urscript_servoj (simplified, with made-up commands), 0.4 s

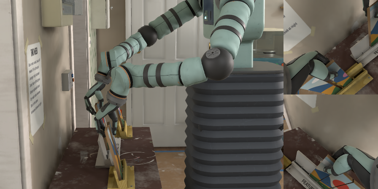R joints 60 13 -72 63 62 -66 89, 499 51 174, -27 21 -94, 96 4 -26, 6, tips 12 27 105, 17 46 106, 3 45 106. L joints 20 47 -33 93 64 -70 55, 443 275 158, -25 -19 -95, -97 0 25, 6, tips 13 -28 105, 17 -47 106, 3 -47 106. Torso joints 330. Base. Camera 387 1573 531, -4 -98 -19, -100 4 0
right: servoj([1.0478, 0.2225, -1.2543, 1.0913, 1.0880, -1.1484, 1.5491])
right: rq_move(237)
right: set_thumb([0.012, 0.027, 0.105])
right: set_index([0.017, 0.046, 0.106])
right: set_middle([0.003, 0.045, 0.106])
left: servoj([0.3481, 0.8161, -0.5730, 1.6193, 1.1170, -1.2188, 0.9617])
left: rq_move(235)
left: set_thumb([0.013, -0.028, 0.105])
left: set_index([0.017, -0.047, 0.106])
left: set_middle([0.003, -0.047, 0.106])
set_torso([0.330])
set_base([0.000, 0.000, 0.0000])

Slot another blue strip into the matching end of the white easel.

right: servoj([1.0346, 0.1895, -1.2543, 1.0135, 1.1039, -1.1103, 1.4894])
right: rq_move(255)
right: set_thumb([0.012, 0.033, 0.104])
right: set_index([0.017, 0.043, 0.105])
right: set_middle([0.003, 0.042, 0.104])
left: rq_move(255)
left: set_thumb([0.014, -0.035, 0.103])
left: set_index([0.017, -0.045, 0.104])
left: set_middle([0.003, -0.044, 0.104])
